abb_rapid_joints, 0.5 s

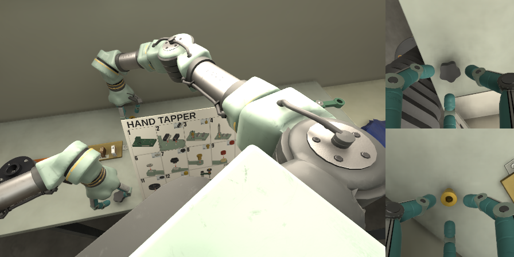R joints 82 17 -107 48 -107 83 108, 639 -185 68, 0 0 -100, 19 98 0, 46, tips 0 -31 147, 27 16 147, -27 15 147. L joints 71 18 -98 111 -144 101 50, 380 22 54, 0 0 -100, 96 -26 0, 51, tips 0 34 147, 29 -17 146, -29 -17 147. Torso joints 491. Base. Head -42 54. Camera 82 -49 657, 43 -39 -81, -67 -74 0
T_ROB_R: MoveAbsJ [82.0,17.0,-107.2,48.5,-106.8,83.1,108.5], vmax, fine, tool0;
T_ROB_R: g_MoveTo 45.8;
T_ROB_R: Set_thumb [0.0,-31.1,146.5];
T_ROB_R: Set_index [26.6,15.6,146.6];
T_ROB_R: Set_middle [-26.7,15.3,146.8];
T_ROB_L: MoveAbsJ [70.6,17.8,-98.5,111.3,-144.1,100.6,49.8], vmax, fine, tool0;
T_ROB_L: g_MoveTo 51.5;
T_ROB_L: Set_thumb [0.0,33.8,146.5];
T_ROB_L: Set_index [29.2,-16.7,146.4];
T_ROB_L: Set_middle [-29.1,-17.0,146.8];
Set_torso [491.4];
Set_base [0.0,0.0,0.0];
Set_head [-41.9,54.0];

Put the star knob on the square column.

T_ROB_R: MoveAbsJ [82.0,17.3,-107.2,48.9,-106.9,83.0,108.5], vmax, fine, tool0;
T_ROB_R: g_MoveTo 46.4;
T_ROB_R: Set_thumb [0.0,-31.3,146.7];
T_ROB_R: Set_index [26.9,15.9,146.7];
T_ROB_R: Set_middle [-26.2,15.3,146.2];
T_ROB_L: MoveAbsJ [70.1,17.8,-98.9,111.0,-144.7,100.3,50.1], vmax, fine, tool0;
T_ROB_L: Set_thumb [0.0,33.7,147.2];
T_ROB_L: Set_index [29.5,-16.7,146.2];
T_ROB_L: Set_middle [-29.8,-16.7,146.3];
Set_base [0.0,0.1,0.0];
